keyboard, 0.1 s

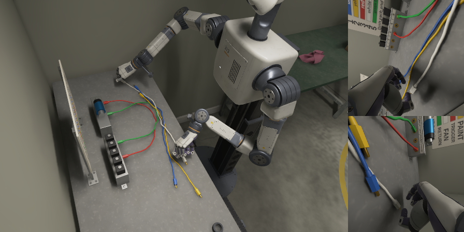R -240 996 1126, -47 79 40, -64 0 -77, 13, tips 17 27 107, 18 67 108, 6 43 74, -10 41 66, -21 39 59. L 145 997 583, 21 83 -52, 93 0 37, 13, tips 18 -27 107, 18 -67 108, 6 -44 74, -10 -40 66, -22 -39 59. Base. Camera 1026, 7 76 64, 100 -9 0

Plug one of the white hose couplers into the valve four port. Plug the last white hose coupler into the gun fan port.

R> d2 f8 s1 i1 q2 j1 L> a1 f7 s1 k2
